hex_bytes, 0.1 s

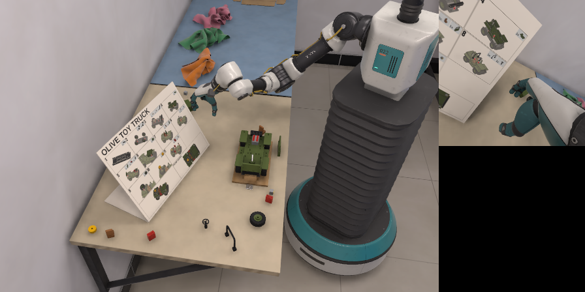R -66 976 1205, 0 100 0, -87 0 49, 70, tips 15 4 124, 24 89 126, 6 89 125, -10 40 66, -21 39 60. Base. Camera 1877, -1 70 72, 100 1 0

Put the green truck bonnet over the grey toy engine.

7E783870B80080083A46A800800800800800800800800800800800800800800800800800800
